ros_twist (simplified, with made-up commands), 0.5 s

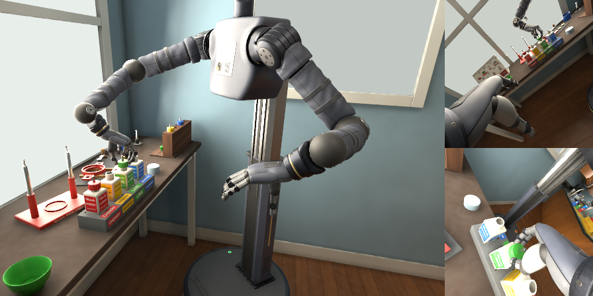R 472 -145 939, -1 3 -100, -99 16 1, 29, tips 15 25 124, 24 69 125, 6 71 125, -10 43 56, -22 42 51. L 291 431 1014, 18 -19 -96, -65 72 -26, 96, tips 15 12 123, 21 -106 124, 4 -106 125, -13 -107 122, -28 -104 102. Base. Camera 667 908 1362, -49 -81 -33, -86 51 4

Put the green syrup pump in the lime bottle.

right_twist: {linear: {x: -0.002, y: 0.003, z: -0.002}, angular: {x: 0.00, y: 0.00, z: -2.13}}
right_gripper: {position: 0.015}
right_thumb: {thumb_x: 0.000, thumb_y: 0.000, thumb_z: 0.000}
right_index: {index_x: 0.000, index_y: 0.000, index_z: 0.000}
right_middle: {middle_x: 0.000, middle_y: 0.000, middle_z: 0.000}
right_ring: {ring_x: 0.000, ring_y: 0.000, ring_z: 0.000}
right_little: {little_x: 0.000, little_y: 0.000, little_z: 0.000}
left_twist: {linear: {x: 0.000, y: 0.000, z: 0.000}, angular: {x: 0.00, y: 0.00, z: 0.00}}
left_gripper: {position: 0.096}
left_thumb: {thumb_x: 0.000, thumb_y: 0.000, thumb_z: 0.000}
left_index: {index_x: 0.000, index_y: 0.000, index_z: 0.000}
left_middle: {middle_x: 0.000, middle_y: 0.000, middle_z: 0.000}
left_ring: {ring_x: 0.000, ring_y: 0.000, ring_z: 0.000}
left_little: {little_x: 0.000, little_y: 0.000, little_z: 0.000}
cmd_vel: {linear: {x: 0.000, y: 0.000}, angular: {z: 0.000}}
